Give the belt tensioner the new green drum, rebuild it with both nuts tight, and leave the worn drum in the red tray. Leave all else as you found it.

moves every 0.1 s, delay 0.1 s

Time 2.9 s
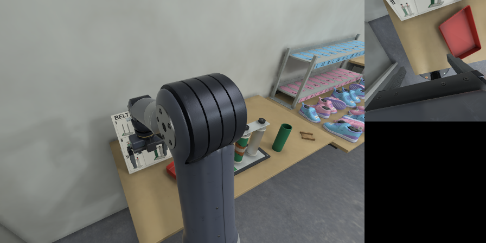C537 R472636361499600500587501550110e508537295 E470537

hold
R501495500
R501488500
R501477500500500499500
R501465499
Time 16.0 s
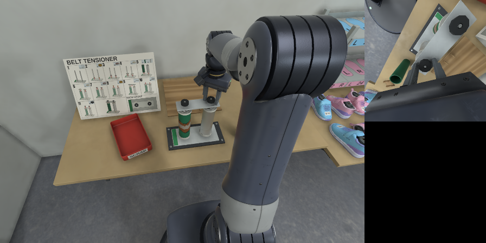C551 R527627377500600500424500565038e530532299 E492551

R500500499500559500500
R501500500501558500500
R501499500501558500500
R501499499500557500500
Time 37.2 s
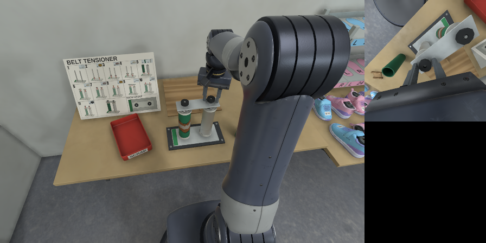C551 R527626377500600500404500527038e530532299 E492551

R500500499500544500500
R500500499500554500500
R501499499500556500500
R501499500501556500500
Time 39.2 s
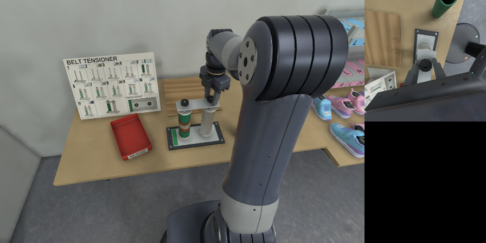C551 R527626377500600500535500407038e530532299 E492551

R500499499501557500500
R501499499500555500500
R501499499500551500500
R500500500500534500500
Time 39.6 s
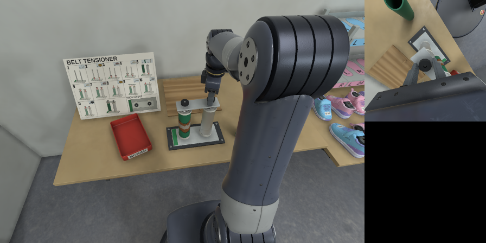C551 R527626377500600500455500411038e530532299 E492551

R500500500
hold
hold
R501499499500500500482
hold
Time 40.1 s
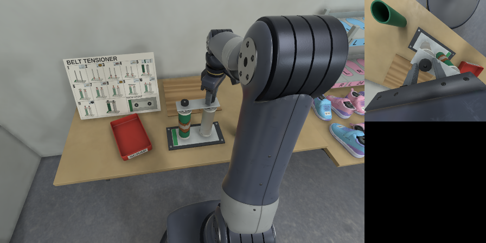C551 R527626377500600500446500416038e530532299 E492551

hold
hold
hold
hold
R500500499500487500500
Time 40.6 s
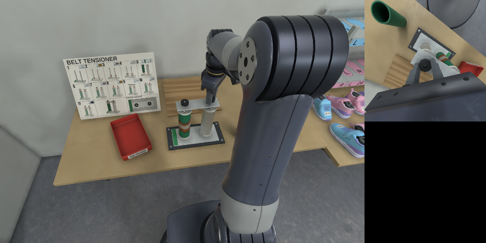C551 R527626377500600500446500416030e530532299 E492551

R500500499500466500500
R500500499500451500500
R500500499500446500500
R500500499500444500500
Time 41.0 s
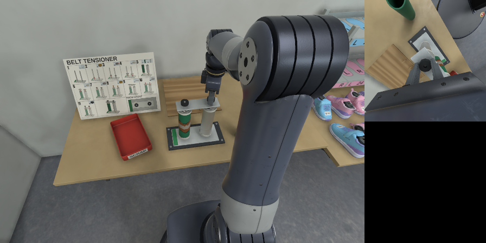C551 R527626377500600500496500400030e530532299 E492551

R500500499499444500500
R500500499499445500500
R500500499499444500500
R500500499499445500500
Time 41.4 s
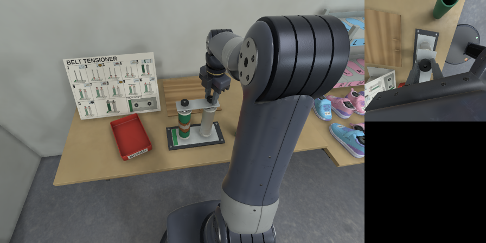C551 R527626377500600501571500430030e530532299 E492551

R500500499499444500500
R500500499499445500500
R500499499499445500500
R500499499499446499500
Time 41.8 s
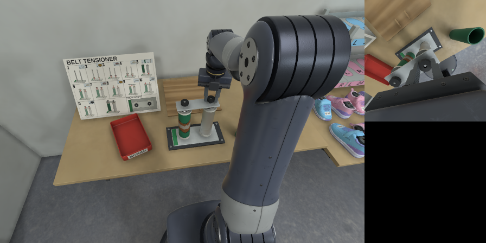C551 R527626377499600501600501506030e530532299 E492551

R500499499499445499500
R500499499499445499500
R500499499499444499500
R500499499499444499500
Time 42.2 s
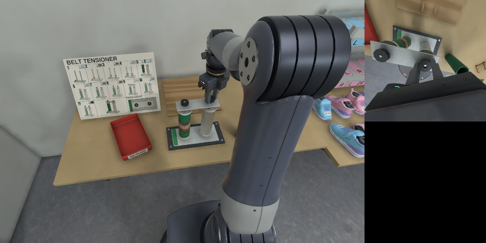C551 R527626377499600501564500577030e530532299 E492551

R500499499499444499500
R500499499499444500500
R500499499499445500500
R500499499499445500500
